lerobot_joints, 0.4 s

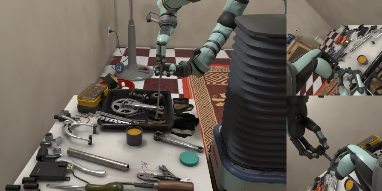R joints 31 12 -57 70 62 40 30, 492 80 604, 37 93 0, 93 -37 0, 0, tips 15 29 90, 18 44 92, 5 38 53. L joints 87 24 -86 87 120 -143 -136, 486 73 658, 0 0 -100, -11 -99 0, 18, tips 13 -23 104, 19 -54 105, 3 -53 105. Torso joints 117. Camera 483 937 969, 7 -88 -46, -100 -8 0
{"right_j1.pos": 31.5, "right_j2.pos": 11.5, "right_j3.pos": -57.2, "right_j4.pos": 69.7, "right_j5.pos": 62.0, "right_j6.pos": 40.3, "right_j7.pos": 30.3, "right_grip.pos": 0, "right_thumb_x.pos": 15.4, "right_thumb_y.pos": 29.5, "right_thumb_z.pos": 90.5, "right_index_x.pos": 17.5, "right_index_y.pos": 44.2, "right_index_z.pos": 91.7, "right_middle_x.pos": 5.4, "right_middle_y.pos": 37.5, "right_middle_z.pos": 52.5, "left_j1.pos": 87.0, "left_j2.pos": 23.9, "left_j3.pos": -86.3, "left_j4.pos": 86.9, "left_j5.pos": 120.5, "left_j6.pos": -142.8, "left_j7.pos": -135.8, "left_grip.pos": 22, "left_thumb_x.pos": 12.8, "left_thumb_y.pos": -23.0, "left_thumb_z.pos": 104.3, "left_index_x.pos": 18.7, "left_index_y.pos": -53.9, "left_index_z.pos": 105.3, "left_middle_x.pos": 2.9, "left_middle_y.pos": -53.3, "left_middle_z.pos": 105.5, "t1.pos": 116.8}

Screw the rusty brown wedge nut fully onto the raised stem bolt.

{"right_j1.pos": 31.4, "right_j2.pos": 11.5, "right_j3.pos": -57.2, "right_j4.pos": 69.8, "right_j5.pos": 62.0, "right_j6.pos": 40.3, "right_j7.pos": 30.3, "right_grip.pos": 0, "right_thumb_x.pos": 16.3, "right_thumb_y.pos": 38.8, "right_thumb_z.pos": 85.7, "right_index_x.pos": 17.3, "right_index_y.pos": 35.8, "right_index_z.pos": 86.7, "right_middle_x.pos": 5.4, "right_middle_y.pos": 37.6, "right_middle_z.pos": 52.5, "left_j1.pos": 87.0, "left_j2.pos": 23.9, "left_j3.pos": -86.3, "left_j4.pos": 86.9, "left_j5.pos": 120.5, "left_j6.pos": -142.8, "left_j7.pos": -135.8, "left_grip.pos": 47, "left_thumb_x.pos": 12.8, "left_thumb_y.pos": -14.0, "left_thumb_z.pos": 104.3, "left_index_x.pos": 17.5, "left_index_y.pos": -64.6, "left_index_z.pos": 105.3, "left_middle_x.pos": 2.9, "left_middle_y.pos": -64.4, "left_middle_z.pos": 105.5, "t1.pos": 116.9}
